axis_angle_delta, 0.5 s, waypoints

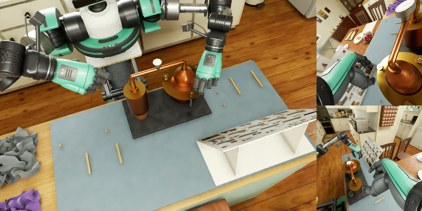R 468 -47 414, -43 38 -82, 66 76 0, 30, tips 15 16 124, 15 77 125, 7 44 74, -10 40 66, -21 39 59. L 485 274 230, 0 0 -100, -79 61 0, 31, tips 15 -24 124, 24 -70 125, 6 -70 125, -10 -40 66, -22 -39 60. Base. Camera 930 13 929, -51 11 -85, 31 95 -7

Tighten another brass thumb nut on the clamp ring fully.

right position: 0.0 0.0 0.0; gripper: 3.0; thumb: 0.0 0.0 0.0; index: 0.0 0.0 0.0; middle: 0.0 0.0 0.0; ring: 0.0 0.1 0.0; little: 0.0 0.0 0.0
left position: 0.1 1.3 0.0; rotation: 0.02 -0.01 1.00 21.7; gripper: 3.1; thumb: 0.0 0.0 0.0; index: 0.0 0.0 0.0; middle: 0.0 -0.1 0.0; ring: 0.0 0.0 0.0; little: 0.0 0.0 0.0
base: 0.0 0.0 0.0
